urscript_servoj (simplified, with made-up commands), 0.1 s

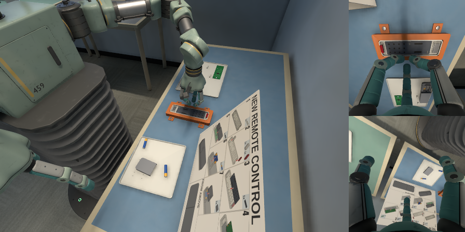R joints 101 54 -70 123 -123 141 109, 374 -254 293, 0 0 -100, 0 100 0, 142, tips 0 -82 147, 71 41 147, -71 41 147. L joints 90 50 -103 106 -121 93 -119, 477 267 68, 0 0 -100, -85 -53 0, 12, tips 0 14 147, 13 -7 147, -12 -7 146. Torso joints 328. Base. Camera 647 -253 598, -30 59 -75, 92 39 -6
right: servoj([1.7584, 0.9400, -1.2256, 2.1492, -2.1496, 2.4672, 1.9063])
right: rq_move(0)
right: set_thumb([0.000, -0.082, 0.147])
right: set_index([0.071, 0.041, 0.147])
right: set_middle([-0.071, 0.041, 0.147])
left: servoj([1.5793, 0.8665, -1.8013, 1.8487, -2.1135, 1.6165, -2.0718])
left: rq_move(233)
left: set_thumb([0.000, 0.014, 0.147])
left: set_index([0.013, -0.007, 0.147])
left: set_middle([-0.012, -0.007, 0.146])
set_torso([0.328])
set_base([0.000, 0.000, 0.0000])

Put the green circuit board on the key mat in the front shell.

left: servoj([1.5793, 0.8661, -1.8020, 1.8475, -2.1137, 1.6168, -2.0722])
left: rq_move(230)
left: set_thumb([0.000, 0.016, 0.147])
left: set_middle([-0.013, -0.008, 0.147])
set_base([0.000, 0.000, -0.0003])
